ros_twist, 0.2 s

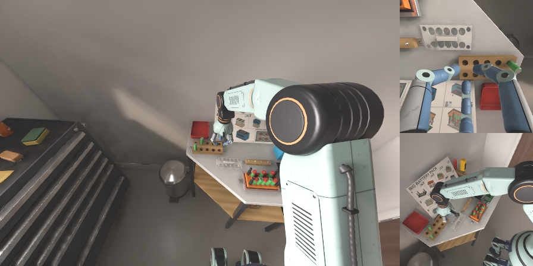R 518 136 136, 0 -1 -100, 50 87 -1, 27, tips 0 -21 146, 19 11 147, -19 11 146. Base. Camera 54 215 682, 69 5 -72, 7 -100 0

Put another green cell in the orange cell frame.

twist: {linear: {x: 0.134, y: 0.183, z: 0.002}, angular: {x: 0.00, y: 0.00, z: 0.00}}
gripper: {position: 0.027}
thumb: {thumb_x: 0.000, thumb_y: 0.000, thumb_z: 0.000}
index: {index_x: 0.000, index_y: 0.000, index_z: 0.000}
middle: {middle_x: 0.000, middle_y: 0.000, middle_z: 0.000}
cmd_vel: {linear: {x: 0.000, y: 0.000}, angular: {z: 0.00}}
